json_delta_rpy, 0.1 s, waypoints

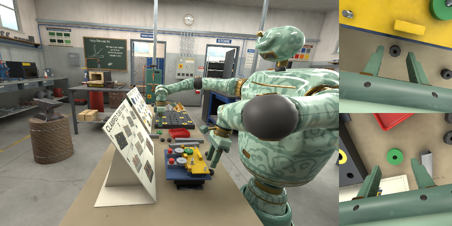R 553 -354 915, -1 0 -100, 1 100 0, 56. L 353 77 908, 21 1 -98, -2 -100 -1, 43. Base. Camera 590 623 1264, -9 -96 -27, -100 8 5

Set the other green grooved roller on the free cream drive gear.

{"right": {"position": {"x": 1.4, "y": -3.4, "z": -12.0}, "rotation": {"roll": -0.4, "pitch": -0.5, "yaw": 0.0}}, "left": {"position": {"x": 0.0, "y": 0.3, "z": 0.7}, "rotation": {"roll": 0.0, "pitch": 0.8, "yaw": 0.2}}, "base": {"forward": 0.0, "left": 0.3, "turn_left": 0.0}}
